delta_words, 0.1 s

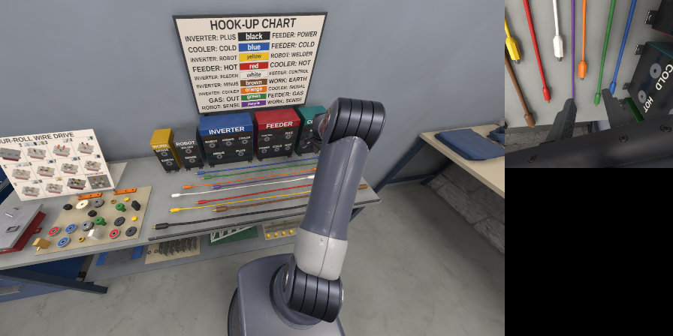R 337 579 620, 27 94 20, -51 -4 86, 40. Base. Head -8 48. Camera 718, 0 74 67, 100 0 0

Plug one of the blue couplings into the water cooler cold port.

R right 11 down 21 away 24 tipaway 3 cw 9 tipright 2 close 3
